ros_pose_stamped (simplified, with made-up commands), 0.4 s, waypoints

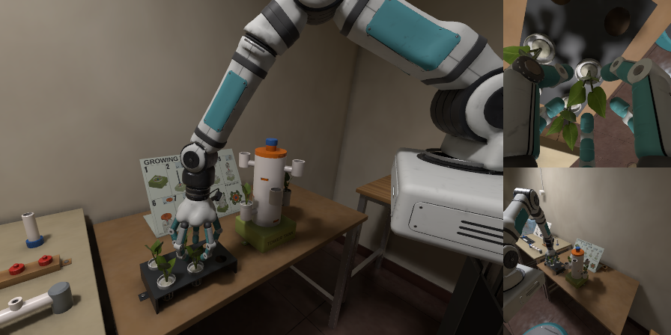R 576 187 860, 4 6 -100, -67 74 2, 60, tips 0 -38 146, 36 -11 147, 22 31 147, -22 30 147, -36 -12 146. Base. Camera 199 564 1254, 47 -83 -30, -86 -51 5
pose: {position: {x: 0.5765, y: 0.1865, z: 0.8605}, orientation: {x: -0.358, y: 0.933, z: 0.021, w: 0.027}}
gripper: {position: 0.0596}
thumb: {thumb_x: 0.0000, thumb_y: -0.0380, thumb_z: 0.1463}
index: {index_x: 0.0359, index_y: -0.0114, index_z: 0.1465}
middle: {middle_x: 0.0225, middle_y: 0.0306, middle_z: 0.1466}
ring: {ring_x: -0.0220, ring_y: 0.0303, ring_z: 0.1465}
little: {little_x: -0.0357, little_y: -0.0116, little_z: 0.1461}
base: {forward: 0.0000, left: 0.0000, turn_left: 0.000}

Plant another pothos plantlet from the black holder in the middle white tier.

pose: {position: {x: 0.5761, y: 0.1866, z: 0.8124}, orientation: {x: -0.358, y: 0.933, z: 0.022, w: 0.030}}
gripper: {position: 0.0530}
thumb: {thumb_x: 0.0000, thumb_y: -0.0340, thumb_z: 0.1463}
index: {index_x: 0.0308, index_y: -0.0100, index_z: 0.1455}
middle: {middle_x: 0.0191, middle_y: 0.0267, middle_z: 0.1456}
ring: {ring_x: -0.0194, ring_y: 0.0259, ring_z: 0.1455}
little: {little_x: -0.0318, little_y: -0.0108, little_z: 0.1456}
base: {forward: 0.0001, left: 0.0000, turn_left: 0.000}
